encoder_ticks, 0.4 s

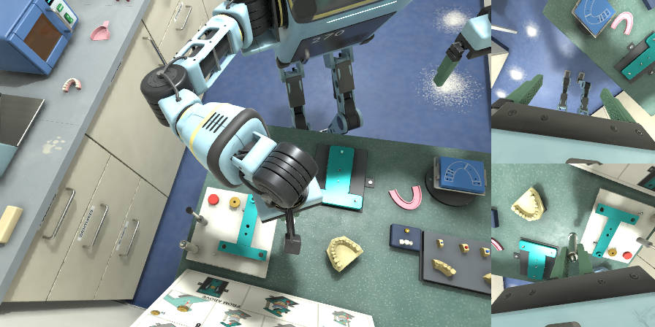R joints 134 45 -90 82 99 -101 36, 574 -306 132, 1 0 -100, 3 -100 0, 17. L joints 144 31 -81 106 -63 104 -100, 420 112 213, 0 0 -100, 0 -100 0, 110. Torso joints 375. Base. Camera 725 -340 733, -43 -4 -90, 24 96 -15
3577,2560,1023,2977,3175,893,2453,17,3686,2400,1122,3252,1330,3228,909,110,375,0,0,2048

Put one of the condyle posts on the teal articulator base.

3579,2431,1030,3004,3206,915,2696,11,3687,2401,1123,3253,1330,3228,910,110,375,0,0,2048
